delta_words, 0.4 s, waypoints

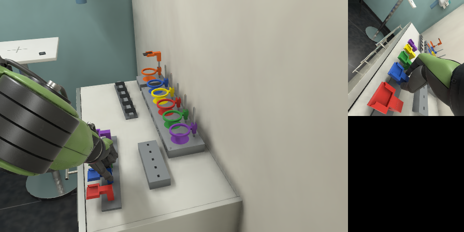R -178 560 580, 29 96 6, -20 0 98, 5, tips 15 32 124, 16 60 125, 7 44 69, -10 40 61. Base. Camera 602, 0 54 84, 100 0 0

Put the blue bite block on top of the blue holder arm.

R up 36 tipaway 0 close 5t501512497i502489496m500500496r500501496 B500500500
